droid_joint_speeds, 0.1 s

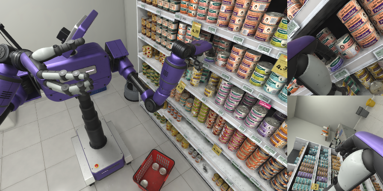R joints 90 28 -34 127 -130 82 -26, 628 -23 1670, 29 95 15, 93 -24 -27, 168, tips 26 -18 216, 37 182 218, 7 183 219, -22 184 213, -49 181 180. L joints 66 7 17 110 -86 -100 6, 553 817 1371, -11 50 -86, 13 -85 -51, 133, tips 26 -20 218, 37 -179 219, 7 -181 219, -16 -58 117, -35 -60 106. Torso joints 468. Camera 1220 -111 1968, -64 39 -66, 52 85 0

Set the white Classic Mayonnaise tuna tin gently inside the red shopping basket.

[0.00, 0.00, 0.00, 0.00, 0.00, 0.00, 0.00, 0.00, 0.000, 0.000, 0.000, 0.000, 0.000, 0.000, 0.000, 0.000, 0.000, 0.000, 0.000, 0.000, 0.000, 0.000, 0.000, 0.00, 0.00, 0.00, 0.00, 0.00, 0.00, 0.00, 0.29, 0.000, 0.000, 0.000, 0.003, -0.012, 0.001, 0.000, 0.000, 0.000, 0.000, 0.000, 0.000, 0.000, 0.000, 0.000, 0.000]
